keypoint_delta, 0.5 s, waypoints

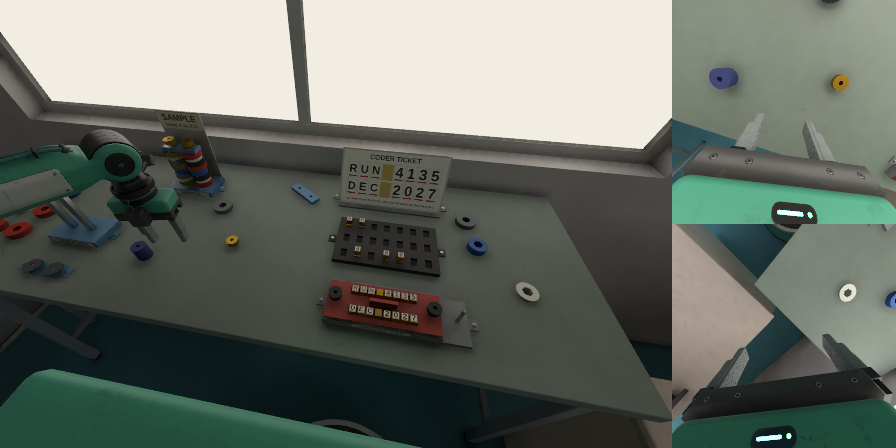R 603 329 198, 0 100 -1, -70 1 71, 110. L -381 451 399, 0 100 1, 100 0 4, 58. Base. Camera 561, 0 72 70, 100 0 0

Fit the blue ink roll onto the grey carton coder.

R500500500 L386509528500500525501501477 B500500500
